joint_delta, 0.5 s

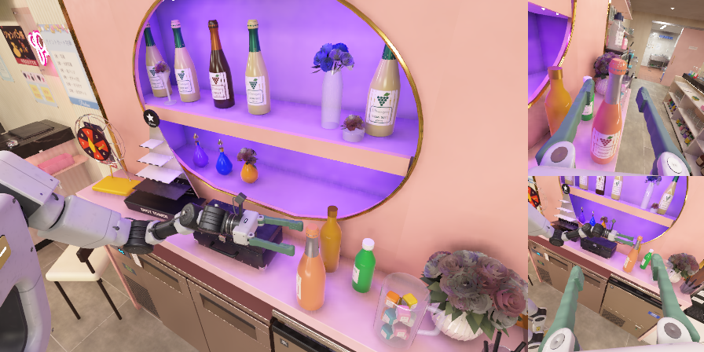R joints 21 69 32 123 -59 38 -119, 421 -331 413, 40 89 -21, 87 -31 38, 124. L joints 46 15 -23 98 -21 -27 -144, 745 89 261, 85 -53 -2, -53 -85 0, 80. Torso joints 572. Camera 583 -468 843, 14 83 -55, 98 -21 -7

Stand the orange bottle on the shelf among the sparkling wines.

R500500501499500501499500 L557459473395528527470500
